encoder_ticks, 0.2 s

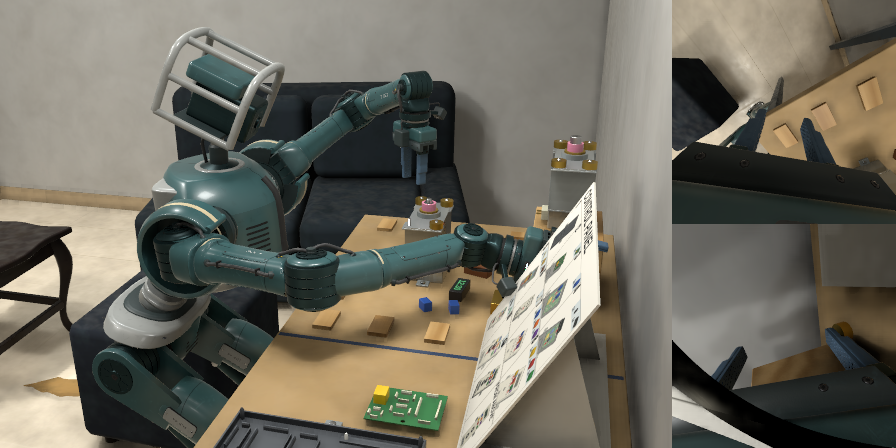R joints 97 25 -96 73 -159 47 -9, 759 -132 77, 98 2 -20, -20 0 -98, 110. L joints 127 61 -95 107 -64 111 -86, 378 290 100, -1 1 -100, 70 -71 -1, 49. Torso joints 140. Base. Camera 686 -1379 649, -27 89 -37, 96 28 -3
3147,2336,951,2879,244,2578,1950,110,3491,2737,968,3261,1320,3312,1074,49,140,0,0,2048

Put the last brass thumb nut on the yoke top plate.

3148,2338,951,2882,250,2580,1948,110,3491,2737,968,3261,1320,3312,1074,49,140,0,0,2048
